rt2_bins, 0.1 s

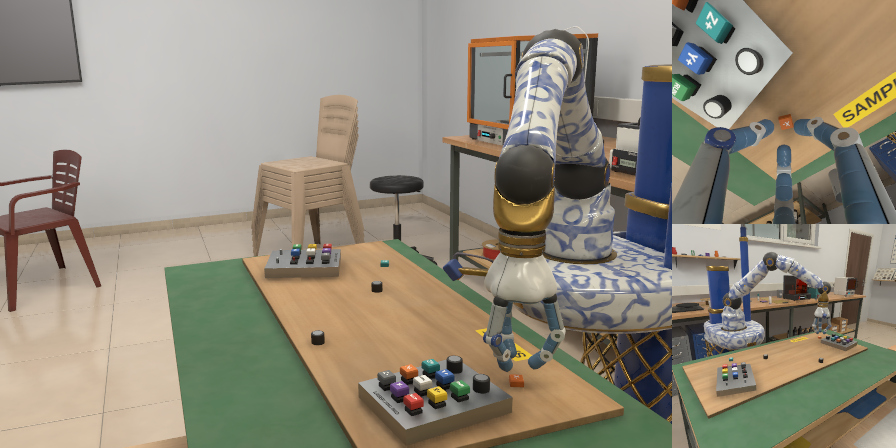R 441 390 57, 0 0 -100, -94 -35 0, 28, tips 0 -22 147, 19 11 146, -19 11 147. Base. Camera 892 1092 462, -27 -93 -25, -96 28 -4

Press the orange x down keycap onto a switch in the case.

0 128 128 128 128 128 128 205 128 128 128 128 128 128 128 128 128 128 128 128
